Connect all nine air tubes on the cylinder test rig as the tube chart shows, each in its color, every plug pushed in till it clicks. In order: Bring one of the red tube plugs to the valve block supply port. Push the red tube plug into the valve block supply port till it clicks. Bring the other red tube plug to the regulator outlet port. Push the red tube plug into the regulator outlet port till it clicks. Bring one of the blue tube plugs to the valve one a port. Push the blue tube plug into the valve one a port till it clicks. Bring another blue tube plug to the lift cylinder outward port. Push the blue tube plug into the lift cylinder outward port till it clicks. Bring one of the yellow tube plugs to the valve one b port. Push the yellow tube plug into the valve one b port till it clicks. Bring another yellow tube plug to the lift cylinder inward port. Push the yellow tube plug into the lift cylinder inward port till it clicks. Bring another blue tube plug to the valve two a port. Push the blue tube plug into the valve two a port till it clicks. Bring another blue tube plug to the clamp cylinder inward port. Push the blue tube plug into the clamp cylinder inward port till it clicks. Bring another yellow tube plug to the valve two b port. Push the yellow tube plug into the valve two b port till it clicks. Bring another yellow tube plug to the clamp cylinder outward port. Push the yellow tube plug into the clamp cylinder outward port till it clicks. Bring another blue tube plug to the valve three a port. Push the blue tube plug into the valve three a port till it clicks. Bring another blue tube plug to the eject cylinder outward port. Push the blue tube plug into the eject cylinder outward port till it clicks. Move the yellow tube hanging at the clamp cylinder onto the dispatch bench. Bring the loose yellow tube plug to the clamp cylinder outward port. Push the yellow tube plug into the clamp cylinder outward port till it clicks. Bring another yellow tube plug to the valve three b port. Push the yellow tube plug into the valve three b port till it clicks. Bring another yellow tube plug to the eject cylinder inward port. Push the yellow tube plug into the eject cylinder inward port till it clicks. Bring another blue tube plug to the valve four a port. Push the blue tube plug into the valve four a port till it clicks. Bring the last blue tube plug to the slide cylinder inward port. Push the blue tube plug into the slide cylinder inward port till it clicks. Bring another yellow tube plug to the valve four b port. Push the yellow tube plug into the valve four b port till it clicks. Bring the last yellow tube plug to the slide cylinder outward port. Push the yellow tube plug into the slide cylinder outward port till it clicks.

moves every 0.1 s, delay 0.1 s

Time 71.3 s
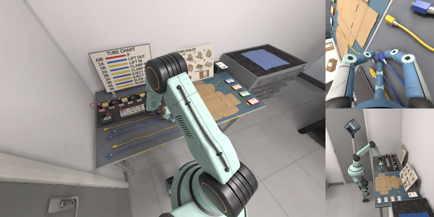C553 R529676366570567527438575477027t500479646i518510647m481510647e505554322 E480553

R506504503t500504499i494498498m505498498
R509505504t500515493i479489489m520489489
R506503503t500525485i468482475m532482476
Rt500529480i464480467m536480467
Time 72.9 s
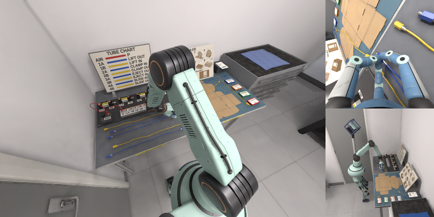C553 R532668367570567527437574477000t500496641i510502644m490502644e508549320 E480553

hold
hold
R496488501499501502500
R490475501497501505500
R479468502495502512500
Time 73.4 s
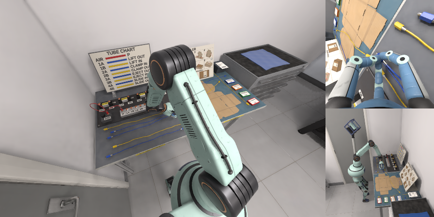C553 R531666367569568526437574476000t500496641i510502644m490502644e509547319 E480553

R467468504493504518500
R457472506492505523500
R450476507491505526500
R446480507491505527500
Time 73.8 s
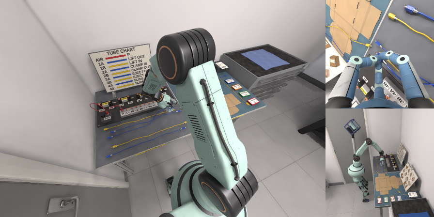C553 R517654368551584516420554475000t500496641i510502644m490502644e515535311 E480553

R445485506491505528500
R445489506492505530500
R445492507493505530500
R444495507493505531500
